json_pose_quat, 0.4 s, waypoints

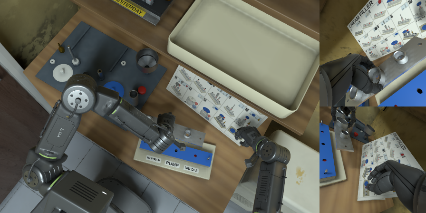R 601 -261 172, 0 1 -100, 51 86 0, 8, tips 12 29 104, 20 50 105, 5 50 105, -8 34 56, -18 32 50. L 475 -9 158, 0 2 -100, -93 -36 -1, 44, tips 13 -11 105, 20 -67 105, 6 -68 105, -9 -35 47, -18 -35 43. Base. Camera 182 -125 1251, 29 17 -94, 60 -79 5
{"right": {"position": [0.601, -0.261, 0.172], "rotation": [0.001, -0.263, -0.965, -0.002], "gripper": 0.008, "thumb": [0.012, 0.029, 0.104], "index": [0.020, 0.050, 0.105], "middle": [0.005, 0.050, 0.105], "ring": [-0.008, 0.034, 0.056], "little": [-0.018, 0.032, 0.050]}, "left": {"position": [0.475, -0.009, 0.158], "rotation": [0.007, -0.826, 0.564, 0.005], "gripper": 0.044, "thumb": [0.013, -0.011, 0.105], "index": [0.020, -0.067, 0.105], "middle": [0.006, -0.068, 0.105], "ring": [-0.009, -0.035, 0.047], "little": [-0.018, -0.035, 0.043]}, "base": [0.000, 0.000, 0.000]}

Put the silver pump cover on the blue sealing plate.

{"right": {"index": [0.020, 0.049, 0.105], "middle": [0.006, 0.049, 0.105], "ring": [-0.008, 0.035, 0.055], "little": [-0.018, 0.032, 0.051]}, "left": {"position": [0.442, -0.089, 0.127], "rotation": [0.005, -0.843, 0.538, 0.008], "gripper": 0.029, "thumb": [0.014, -0.030, 0.101], "index": [0.020, -0.058, 0.104], "middle": [0.005, -0.058, 0.103]}}
